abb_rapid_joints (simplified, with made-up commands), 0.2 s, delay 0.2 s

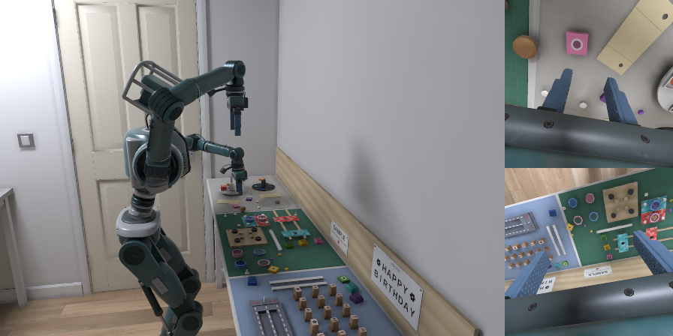R joints -9 140 45 95 -36 106 -142, 332 -251 1314, 0 0 -100, 0 100 0, 110. L joints 60 63 -72 112 72 -85 51, 420 292 880, 6 0 -100, -7 100 0, 43. Torso joints 407. Base. Camera 156 -1582 1551, 17 95 -27, 98 -18 0
T_ROB_R: MoveAbsJ [-8.8,139.8,45.1,95.1,-35.6,106.0,-141.7], v10, fine, tool0;
T_ROB_R: g_MoveTo 110.0;
T_ROB_L: MoveAbsJ [60.5,63.0,-72.1,111.7,72.2,-84.6,51.0], v10, fine, tool0;
T_ROB_L: g_MoveTo 43.1;
Set_torso [407.2];
Set_base [0.0,0.0,0.0];

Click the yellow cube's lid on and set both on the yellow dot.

T_ROB_R: MoveAbsJ [-8.8,139.7,45.1,95.2,-35.5,105.9,-141.6], v10, fine, tool0;
T_ROB_L: MoveAbsJ [63.8,45.1,-73.1,103.3,71.5,-91.8,60.8], v400, fine, tool0;
